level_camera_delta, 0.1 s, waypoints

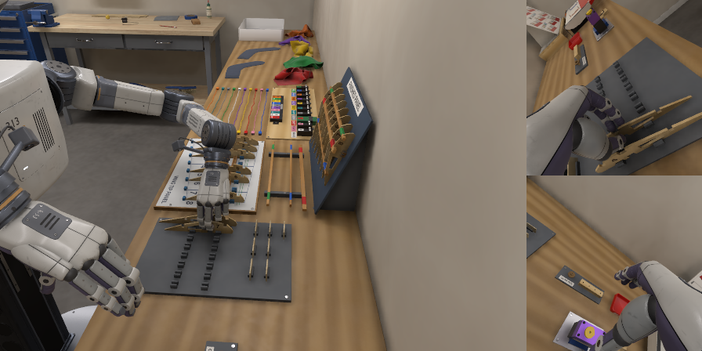R -217 383 328, 0 100 -1, 100 0 -7, 96, tips 15 -12 123, 21 106 124, 4 106 125, -13 107 122, -28 104 102. L -133 612 738, -1 100 -5, 7 5 100, 10, tips 14 -34 124, 24 -59 126, 6 -59 125, -10 -40 66, -21 -40 59. Base. Camera 646, 0 54 84, 100 -1 0

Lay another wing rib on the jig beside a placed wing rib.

R501500501501500500500 L501503500500500499499t500500500i500501499m500501500r500500500l499500499 B500501500
